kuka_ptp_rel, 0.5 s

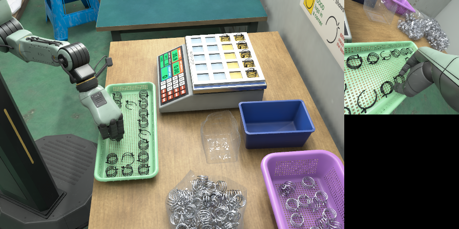R joints 100 -5 108 -11 -68 19, -22 -458 23, 0 0 -100, -47 -88 0, 13, tips 19 32 149, 21 77 150, 8 52 87, -13 48 76. Torso joints 654. Base. Camera -580 -956 822, 62 33 -71, 43 -90 -4

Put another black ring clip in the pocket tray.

PTP_REL {A1 -4.77, A2 3.05, A3 6.98, A4 -1.70, A5 -10.48, A6 1.56}
GRIP(0.0)
SET_thumb({thumb_x 0.0, thumb_y 1.0, thumb_z -0.5})
SET_index({index_x 0.1, index_y -1.0, index_z -0.5})
SET_middle({middle_x 0.1, middle_y 0.6, middle_z -5.1})
SET_ring({ring_x 0.0, ring_y 0.6, ring_z -4.0})
